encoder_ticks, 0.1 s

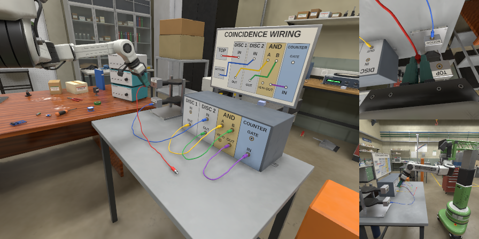R joints -64 81 81 81 -80 -65 1, 949 169 242, 52 -15 -84, 27 96 0, 11. Torso joints 509. Base. Camera 187 -531 457, 79 48 -39, 54 -84 5
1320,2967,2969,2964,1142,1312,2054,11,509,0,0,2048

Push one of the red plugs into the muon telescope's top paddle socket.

1330,2957,2961,2925,1128,1320,2115,0,509,0,0,2048
